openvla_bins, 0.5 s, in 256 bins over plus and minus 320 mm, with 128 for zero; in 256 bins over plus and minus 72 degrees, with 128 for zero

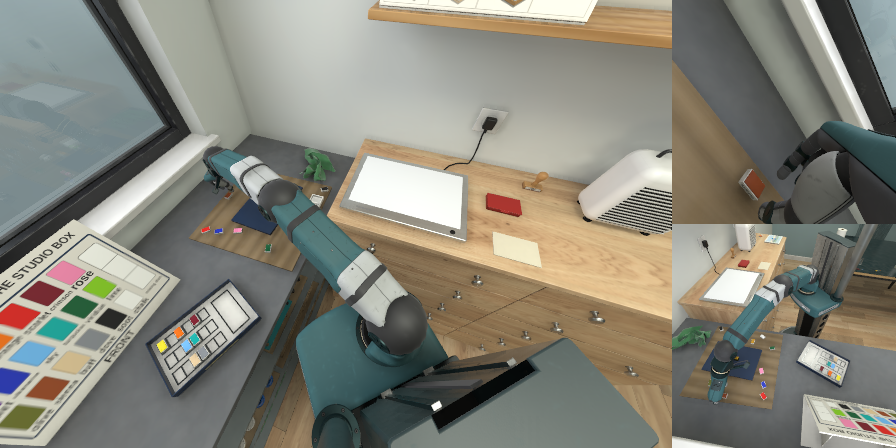R -449 -146 918, 17 35 92, -93 -25 26, 17, tips 15 24 125, 16 69 125, 6 43 74. Base. Camera 710, 0 -59 -81

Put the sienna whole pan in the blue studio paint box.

127 134 130 129 127 127 46 128 128 128 128 128 128 128 128 128 128 128 128
